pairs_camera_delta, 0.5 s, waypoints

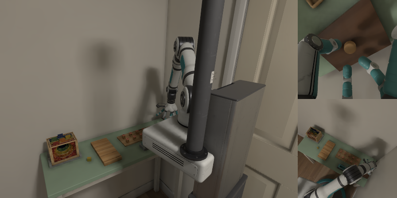R 161 167 1387, -3 94 34, 80 -18 57, 44, tips 0 -30 146, 111 -36 131, 18 24 147, -18 24 146, -108 -35 134. Camera 711, 2 -94 -34

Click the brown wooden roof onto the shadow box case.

position x=-2 y=+6 z=+9 rotation rx=+0.3 ry=-0.3 rz=-0.6 grip=+1 thumb thumb_x=+0 thumb_y=+0 thumb_z=+0 index index_x=+2 index_y=-1 index_z=-2 middle middle_x=+0 middle_y=+0 middle_z=+0 ring ring_x=+0 ring_y=+0 ring_z=+0 little little_x=-3 little_y=-1 little_z=-2
